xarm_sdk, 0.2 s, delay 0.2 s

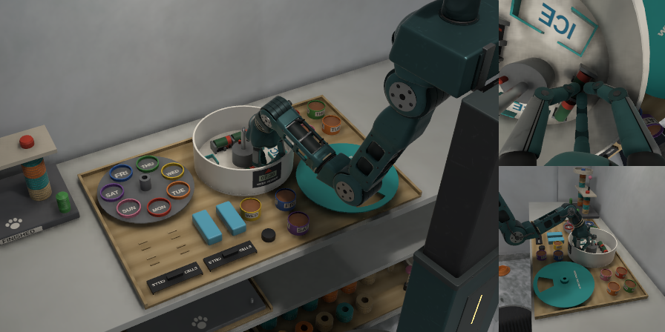R 505 6 57, -1 -7 -100, -98 20 -1, 7, tips 0 -12 152, 11 6 153, -9 5 151. Base. Camera -566 960 1333, 57 -48 -67, -64 -77 0
arm.set_servo_cartesian([505.1, 5.9, 57.4, -179.5, -3.7, -101.6])
arm.set_gripper_position(39)
arm.move_thumb(0.0, -12.3, 152.3)
arm.move_index(10.7, 6.2, 152.5)
arm.move_middle(-9.0, 5.2, 151.0)
base.move(0.0, 0.0, 0.0)

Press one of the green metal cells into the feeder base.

arm.set_servo_cartesian([506.6, 4.7, 60.5, -179.9, -4.0, -101.7])
arm.set_gripper_position(62)
arm.move_thumb(0.0, -13.3, 152.3)
arm.move_index(11.6, 6.1, 152.7)
arm.move_middle(-12.5, 7.2, 154.1)
base.move(0.1, 0.0, 0.0)
